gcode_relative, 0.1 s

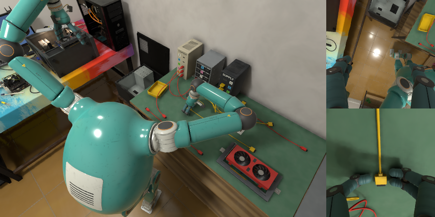R 448 -226 799, 4 12 -99, -95 31 -1, 34, tips 0 -26 129, 12 24 129, -12 25 130. L 328 389 1221, 0 0 -100, 0 -100 0, 126, tips 0 75 145, 12 -74 147, -12 -74 147. Base. Camera -250 -402 1722, 55 28 -79, 41 -91 -4

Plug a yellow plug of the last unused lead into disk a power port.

T1 G91 G1 X0.0 Y0.0 Z0.0 A0.0 B0.0 C0.0 S24.8
T1 M100 (thumb) 0.0 6.0 -0.1
T1 M100 (index) 0.0 -5.2 0.1
T1 M100 (middle) 0.0 -5.9 0.0
